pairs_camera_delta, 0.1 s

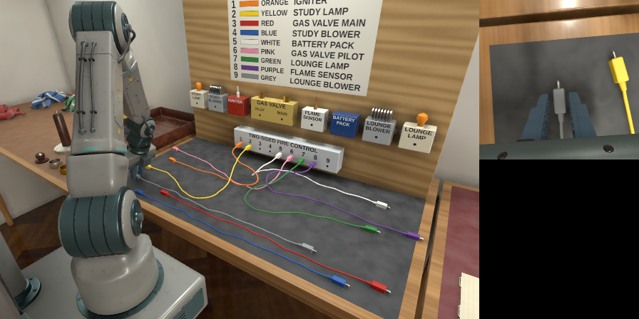R -367 55 1042, -27 74 62, 57 -39 72, 22. Base. Camera 528, -3 -89 -46

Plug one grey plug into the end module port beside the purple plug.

position x=+1 y=+2 z=+1 rotation rx=+0.0 ry=+0.1 rz=+0.0 grip=-1 | base forward=+0 left=+0 turn_left=+0.0
